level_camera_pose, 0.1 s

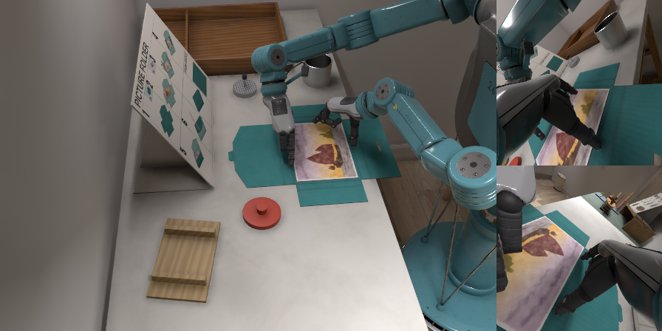R 82 911 975, 11 99 1, 9 0 -100, 72, tips 16 -12 123, 16 106 124, 6 44 74. L 206 902 1023, -13 99 8, 80 15 -58, 70, tips 14 10 124, 16 -106 124, 6 -44 75. Base. Camera 931, -1 71 71, 100 2 0
R521728494511599501509500400072t500500500i500500500m500500500 L551726506487599508580515442070t500500500i500500500m500500500 B500500500

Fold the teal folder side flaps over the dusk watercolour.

R520723493510599501509500400072t499500500i499500500 L552721506487599507581515443071t501502500m500500499
